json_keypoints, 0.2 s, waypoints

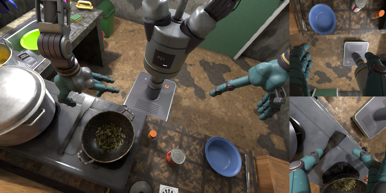R 681 -312 203, -6 3 -100, -73 68 7, 110, tips 0 -71 232, 37 165 206, 0 67 234, -37 165 206. L 500 415 382, 1 0 -100, 0 -100 0, 202, tips 0 120 232, 37 -117 234, 0 -117 234, -37 -117 234. Camera 975 28 877, -54 -6 -84, -32 94 14
{"right": {"points": [688.3, -315.7, 322.2, 728.5, -356.2, 198.2, 633.6, -267.3, 206.8], "thumb": [0.0, -71.5, 232.2], "index": [36.8, 164.8, 205.8], "middle": [0.0, 67.1, 234.4], "ring": [-36.8, 164.8, 205.8]}, "left": {"points": [498.6, 415.2, 502.4, 500.2, 304.2, 382.6, 500.5, 525.9, 382.2], "thumb": [0.0, 119.6, 231.8], "index": [36.8, -116.9, 234.5], "middle": [0.0, -116.9, 234.5], "ring": [-36.8, -116.9, 234.5]}}

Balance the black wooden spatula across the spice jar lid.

{"right": {"points": [725.7, -291.5, 305.5, 768.2, -332.1, 182.3, 673.8, -243.0, 189.0], "thumb": [0.0, -70.5, 232.3], "index": [36.9, 164.6, 206.2], "middle": [0.0, 67.7, 234.4], "ring": [-36.9, 164.6, 206.2]}, "left": {"points": [481.8, 426.2, 502.5, 482.0, 315.6, 382.3, 481.7, 537.3, 382.6]}}
